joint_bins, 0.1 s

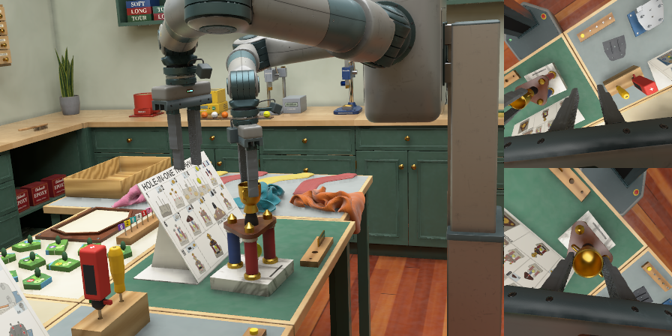R joints 85 -1 -102 108 -99 81 75, 413 126 247, 0 0 -100, -58 81 0, 57. L joints 119 66 -123 128 95 -79 -143, 462 361 368, 0 0 -100, 36 93 0, 39. Torso joints 874. Base. Camera -126 1547 642, 34 -91 -22, -94 -34 -6

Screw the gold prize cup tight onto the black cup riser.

128 128 128 128 128 128 127 140 128 128 128 128 128 128 128 77 128 128 128 128
